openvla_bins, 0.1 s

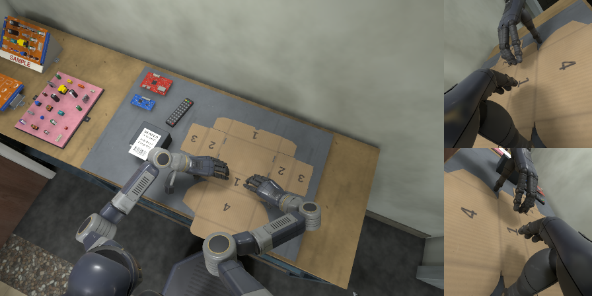R 134 177 1061, -23 18 96, -71 -70 -4, 96, tips 15 -16 122, 21 106 124, 4 106 125, -13 107 122, -28 104 102. L -39 113 1087, 30 37 88, -95 9 28, 96, tips 14 17 121, 21 -106 124, 4 -106 125, -13 -107 122, -28 -104 102. Base. Camera 1949, 0 -38 -93

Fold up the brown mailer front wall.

126 131 127 128 128 128 255 128 128 128 128 128 128 128 128 128 128 128 128 128 128 128 132 133 126 128 128 128 246 129 128 128 128 128 128 128 128 128 128 128 128 128 128 128 128 128 128
